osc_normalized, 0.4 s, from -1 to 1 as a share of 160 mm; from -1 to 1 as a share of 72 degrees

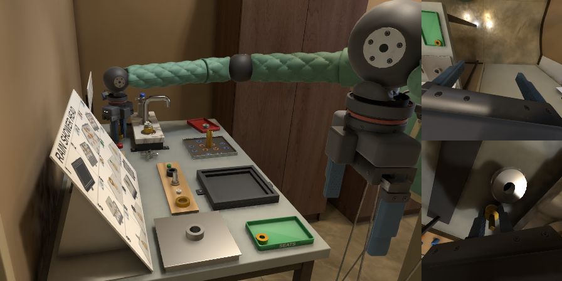R 992 -366 22, 0 0 -100, -58 -82 0, 26. L 560 469 252, 0 0 -100, 0 100 0, 110. Base. Camera 784 811 493, -10 -92 -38, -99 9 5

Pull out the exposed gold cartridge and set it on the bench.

[0.003, -0.003, -0.006, -0.001, 0.002, 0.000, 0.17, 0.003, 0.000, -0.001, 0.000, 0.000, 0.000, -1.00, 0.000, 0.000, 0.000]
